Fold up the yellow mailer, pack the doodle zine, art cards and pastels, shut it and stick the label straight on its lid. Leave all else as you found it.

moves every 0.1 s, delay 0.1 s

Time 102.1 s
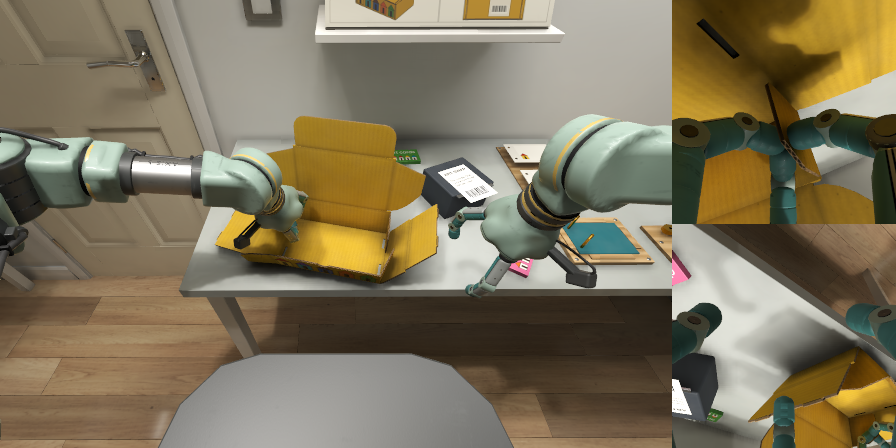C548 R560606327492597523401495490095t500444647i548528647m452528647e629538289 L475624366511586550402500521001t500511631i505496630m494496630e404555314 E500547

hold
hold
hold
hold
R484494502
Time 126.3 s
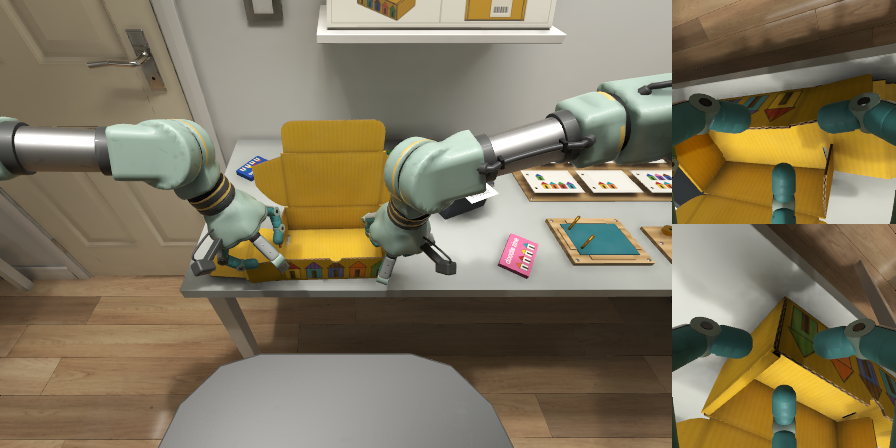C548 R525616338496597522402500480047t500468634i527515634m473516634e593535317 L472612331537593502410537475050t500533634i528484634m471483634e389541301 E500547

R498483508497474496500t500497503i504503504m496502504
R497487508497467495500t500496504i503502503
R497489509496463494500i502502503m497501503
R497491509496462494500t500496504i502501503m498501503
R497491510496461494500t500498503m498501503
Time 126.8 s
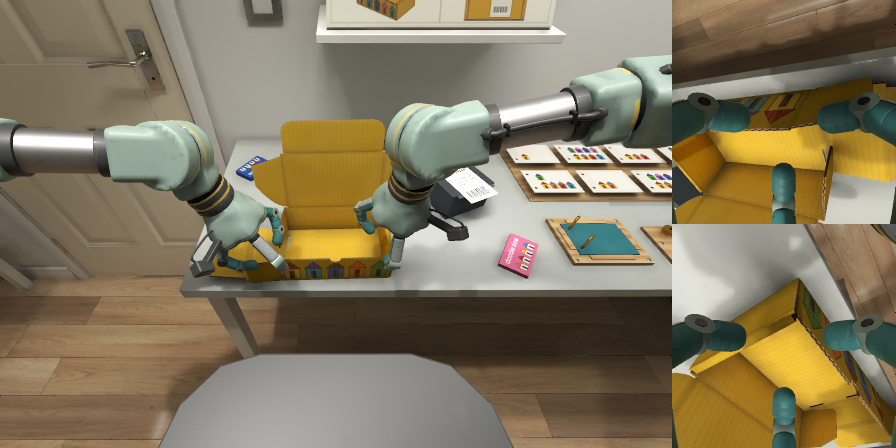C548 R524609341494598517413504450059t500463638i532519639m468519638e593533317 L472612331538593502411537475050t500533634i529484634m471483634e388541301 E500547

R497492510496461495500t500496505i503501504m498502504
R497493510497461495500m498501503
R497497509497461496500t500497504i503502504m497502504
R497501509497460497500t500498502m498501503
R497504509496460498500t500497502i503502503m497501503
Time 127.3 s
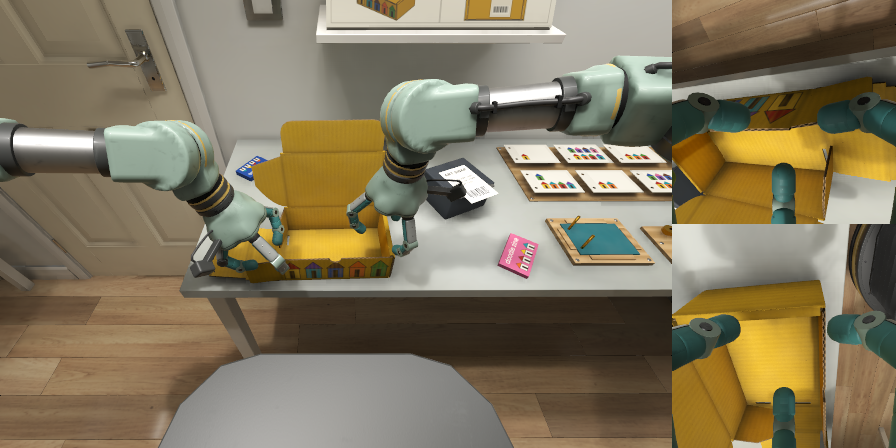C548 R522607344495599509449506414068t500458644i536521644m464521644e591536318 L472612331537593502410537475050t500533634i529484634m471483634e388541300 E500547

R497507509496460499500t500496502i503502502m497502502
R497508509496461499500t500496501
R497508508497463499500
R498505506498472499500t500499500
R499502503 L500499499
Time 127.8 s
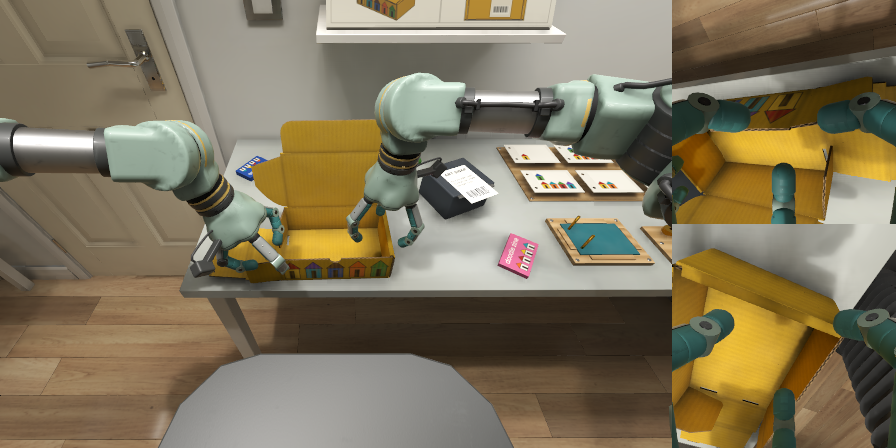C548 R521610348494600501497501400077t500453647i540523647m460523647e589544320 L472612331537593502410537475050t500533634i529484634m471483634e388541300 E500547

hold
hold
hold
hold
R500521499
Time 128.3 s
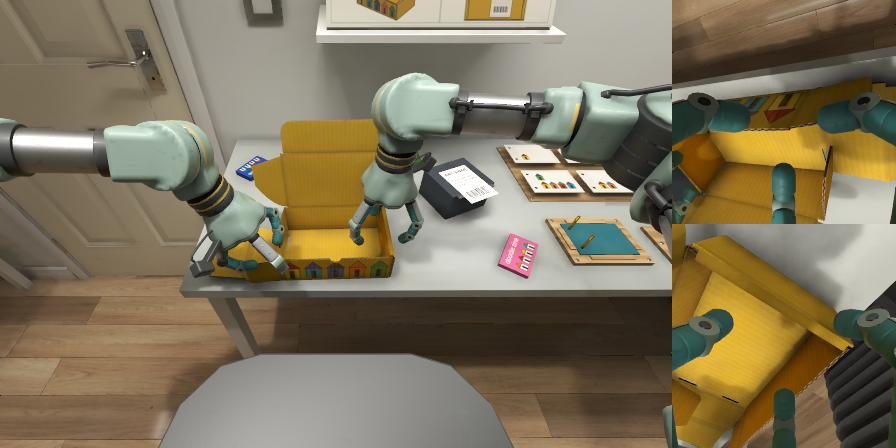C548 R521610349495600500512500401078t500453647i540523647m460523647e588546321 L472612331538593502410537475050t500533634i529484634m471483634e388541300 E500547

R501541498
R501557498
R501558498500499500500 L501502499
R501550498 L501517499
R500541498 L501533500
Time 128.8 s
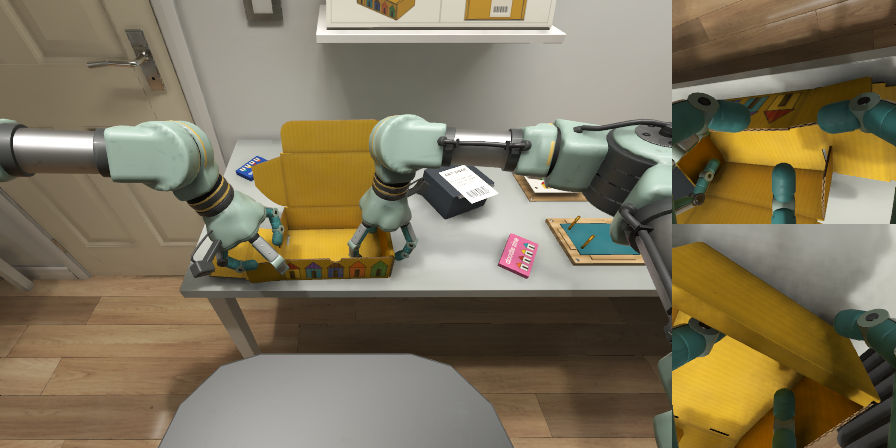C548 R521626349495600499512500401078t500453647i540523647m460523647e588556321 L472613331538593502411537475050t500533634i529484634m471483634e388541300 E500547

R500527498 L502540504502503500500
L503536509503508500500
Ri500499501m499500500 L505525517506515500500
L508515523509522501500
R501517498 L512507522512527501500
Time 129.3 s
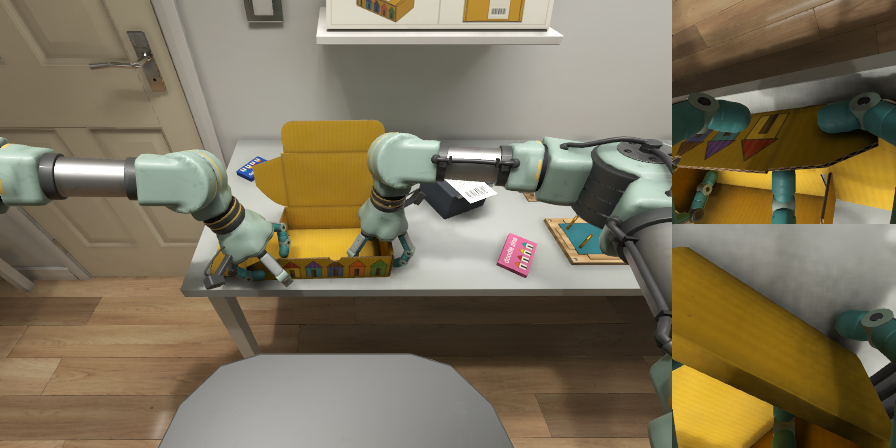C547 R520631350495600501512502401078t500453646i541525645m459523646e587561323 L473625334538593501409537484050t500533633i529484634m471483634e390550305 E500547

Ri500498502 L516502518513530500500t500499500
Rt500499501 L520500511512529499500t500496499i496502498m504503498
Ri499496502m503503501 L524498507511526497500t500492498i490505496m510506496
L526499503507517495500t500486494i482510490m518511490
Ri499494503 L527498500503507493500t500484492i480511487m519511487
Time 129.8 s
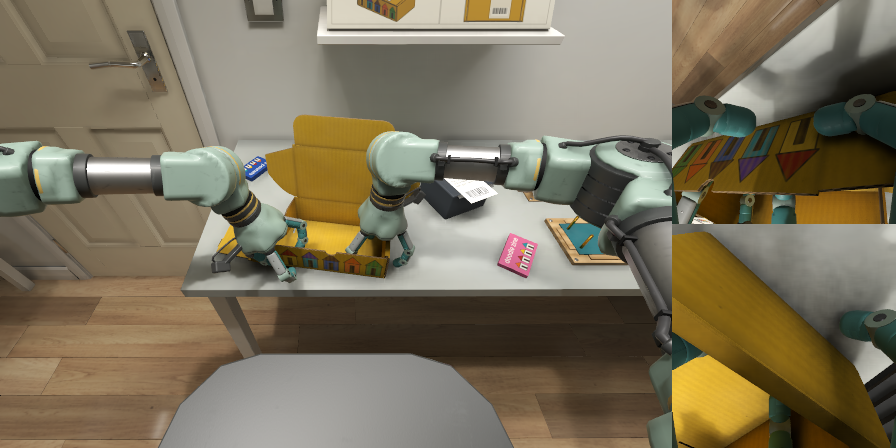C547 R520630351496600501511502401081t500453646i542527645m457521646e587561323 L479626340539592502410538521038t500528632i523487631m477487632e395554308 E500547

Ri498494503m504505501 L524499498498496493500t500483490i481511486m520511485
Ri498493503 L524498496495489493500t500489494i492504495m516505490
Rm502505501 L519498496495490494500t500491499i499501504m515504494
Ri499493502m498504502 L513498497497495497500t500495501i505497508m510503497
L503498499502505500500t500500503i508496508m504499500
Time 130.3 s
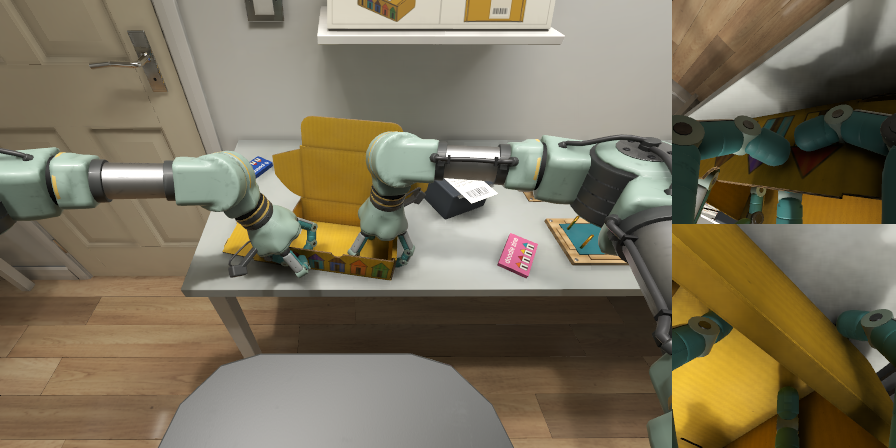C547 R521630350497600501511501401077t500453646i541525646m464525646e587561323 L486626340546589503412545514009t500516627i505497622m484497627e397557310 E500547

Rt500500501i499493502m495502502 L494498501505513504500t500505503i511494507m500494503
Rm495502502 L486494502506515506500t500515505i519489507m489487505
Rm494502501 L480488504505512508500t500507504i509495504m496492504
Ri499493502m493501501 L476475504503506507500t500514502i511493502m490490502e492473494
Ri499492502m493501501 L475464504500501506500t500512502i507496502m493494502e490467492
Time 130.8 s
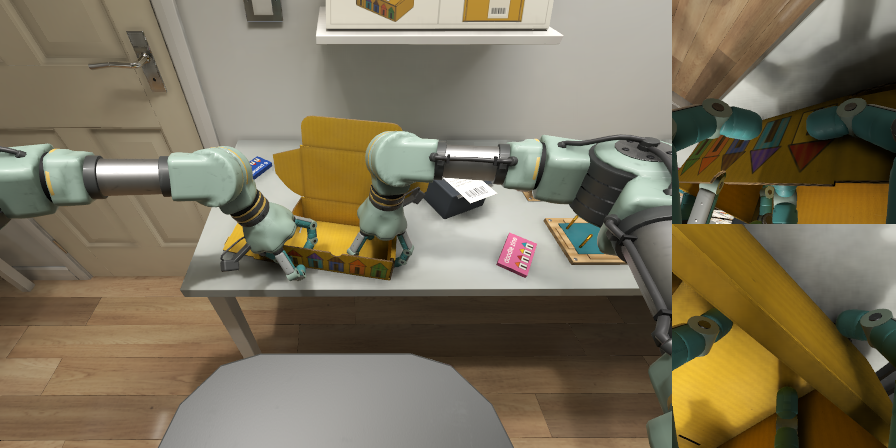C547 R520630350496600501512501401078t500452647i541525647m463525647e586561323 L482625340542591502412540527034t500525633i522488632m478488632e396556310 E500547

Rm492501501 L469461505498497504500t500512502i506496501m495496501
Rt500501501m491501501 L461465506497494503500t500507501
Rt500502500 L449481509495490501500t500502500
Ri499491501m492501500 L439496513494487501500t500496499
L434512517493485500500t500495499
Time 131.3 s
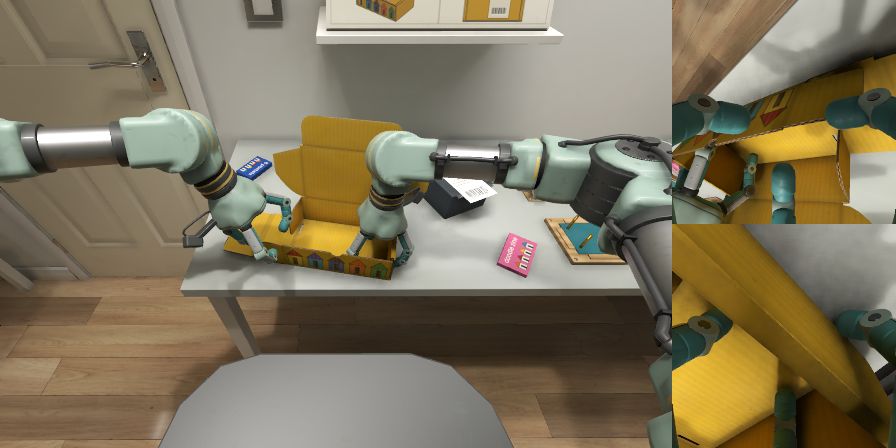C547 R520630350496600501512501401080t500452647i541525647m459524647e586560323 L468613342538593502409536521053t500538634i528483633m472483634e390546304 E500547

L434523519494485500500t500496499
Rm494500500 L439533517494484500500t500498500
L446538514494485500500
Rt500503500i499490501 L462531509
L478519505497493500500
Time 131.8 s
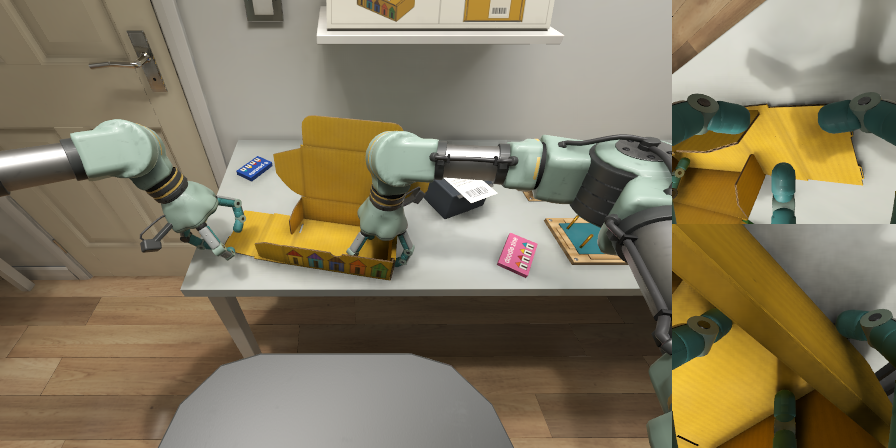C547 R521630350496600501512501401080t500452647i541525647m459525646e587560323 L445623347538593502407538499050t500533634i528483633m472483634e380552294 E500547

hold
Rm494499501
Ri499489501 L500500500500500501500
Rt500504501m495499501
L502497500
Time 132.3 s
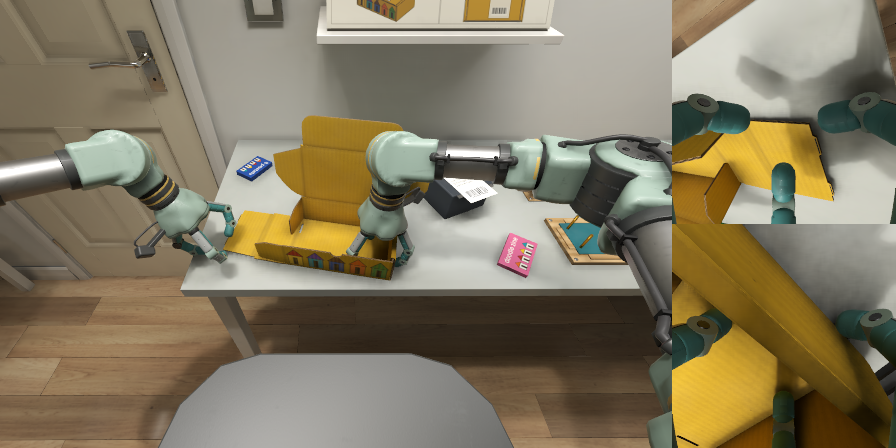C547 R521630350496600500512501401081t500452646i541525646m457524647e587561323 L441626348538593502408538495050t500533634i528483633m472483634e378555293 E500547

R501518497t500505500i495493500m504498500 L511482499499500500500e505487505
R501519497t500509499i489492499m512494499 L521467498498500500500
Rt500514498i483489497m519490497 L533459492497501500500
R502519497t500515498i481488497m520489497 L542460486496501501500
Ri483489498 L550470481496502501500
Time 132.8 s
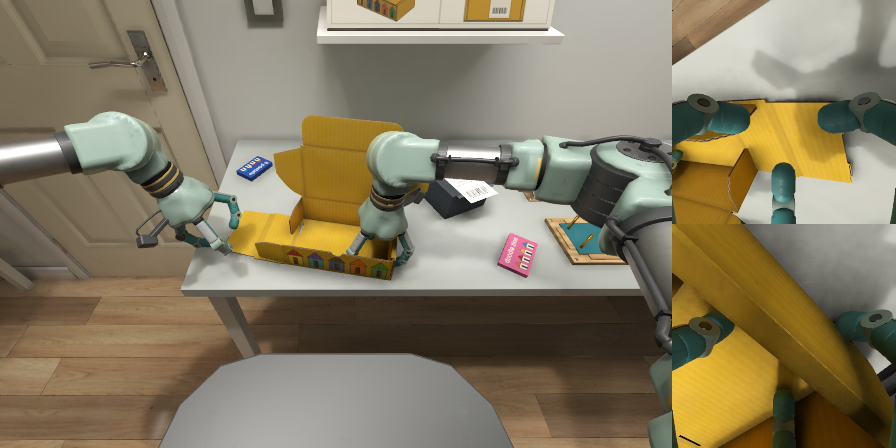C547 R520630351496600501512502401074t500454646i540525645m463521645e587561323 L447618347538593500407538495050t500533634i528483633m472483634e380550294 E500547

Rt500511498i487490498m506497500 L556479479496501501500
Rt500507499i491492499m498501501 L560490481496501500500
Rt500504500i493493500m495503502 L560501486496501500500
Rt500503500i495494500m493504502 L545520493e531507526
Rt500502501m492505503 L528537499499502500500e522518519
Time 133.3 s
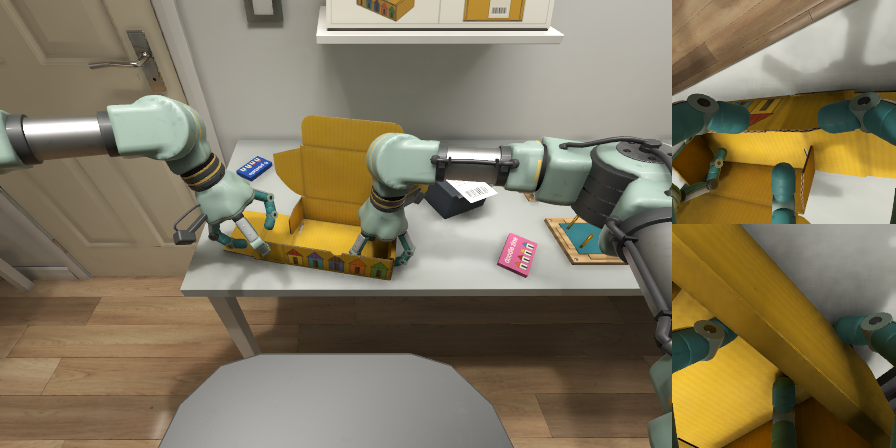C547 R521631351496600502513503401063t500458645i538525644m473515643e587561323 L468612341537593495407536494050t500533634i528483633m472483634e389544303 E500547

Ri496495501 L512543506501506499500
Rt500501501i497495501m491505503 L505538512504511499500
L505524517507517498500
Rm490506503 L509512521509521498500
Rt500500501i498495501 L514505519510524498500
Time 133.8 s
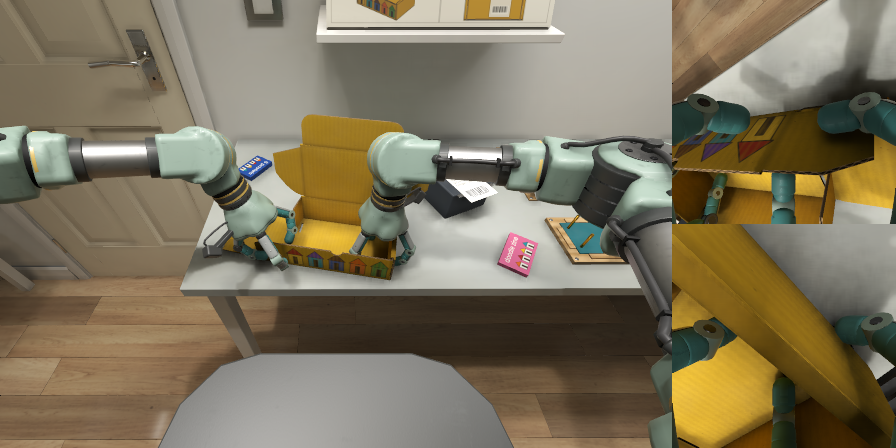C547 R521630351496600503513503401063t500458645i538525644m473516643e587561323 L473624343537593494407537506050t500533634i528483633m472483634e395551308 E500547

L519502515511526498500t500499500i499501500m500501500
L523501509511527497500t500497500i496503499m503502499
L526501503510525496500t500493498i492505496m508505496
L528500497506517494500t500487495i484510491m517510491
L528500493502507493500t500485493i483510490m517510490
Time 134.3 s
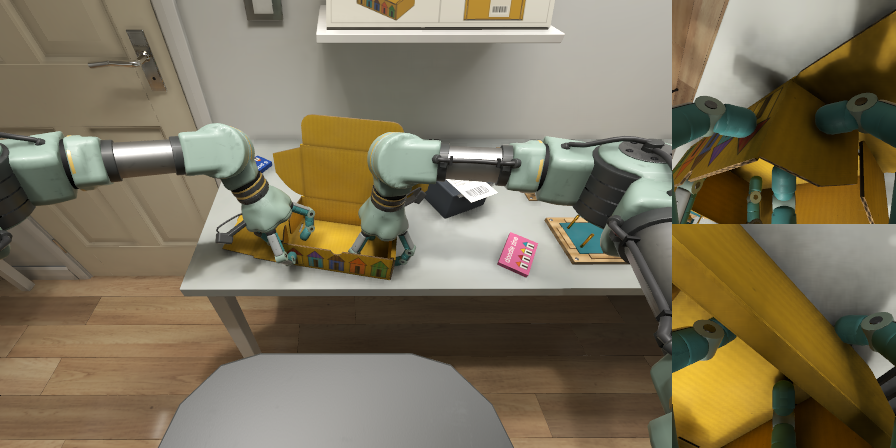C547 R521630351495600502512503401066t500458645i538525644m470517644e587561323 L480626348538592494416537541040t500530633i524487631m477487631e401556312 E500547

L526499492497495493500t500483490i478510485m519511486
L524498493493488493500t500491495i482503491m508505495
L521498495492487494500t500494498i489500496m498502501
L517498497495491496500t500496500i493498499m495500504
Ri497495501 L508498501500501499500t500497500i497499499m496501501
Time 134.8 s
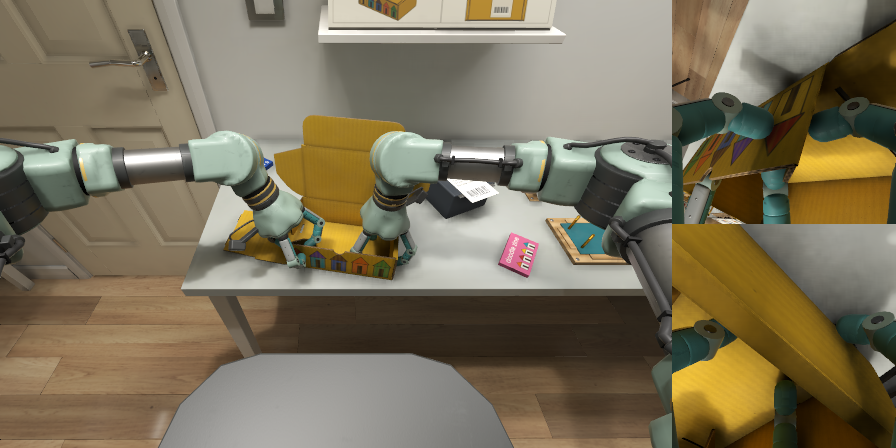C547 R522630351495600502512502401066t500459645i539525644m471518644e589561323 L487626346544589493418544537023t500527630i521496628m496491623e403559313 E500547

L499498504504509501500t500500499i502499499m495499500
L489495507506511504500t500501499i503498499m494499500
L482488509505509506500t500501500i501499500m496499501
L477476509503504507500t500501500i501499499m497499501e494476498
L475465509501500506500t500504504i502496503m489495506e493469496
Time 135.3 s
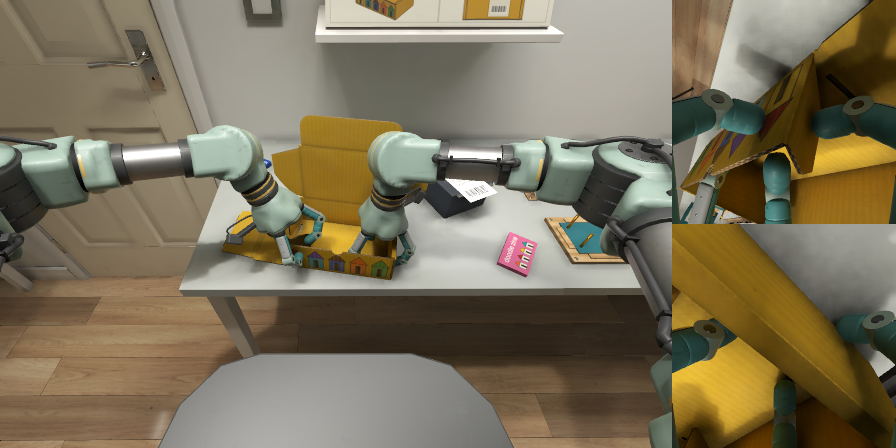C548 R520630351495600502512503401066t500458645i539525644m470518644e587561323 L484624347541591493420539546031t500529631i526493629m490489624e402558313 E500547

L470462511499496504500t500506505i503494504m486495508
L463466515497493503500t500505504i502492504m486496507
L452481520495489502500t500500499i500493502m491498504
L443496526494487501500i499497500m494499502
L439512530494485501500
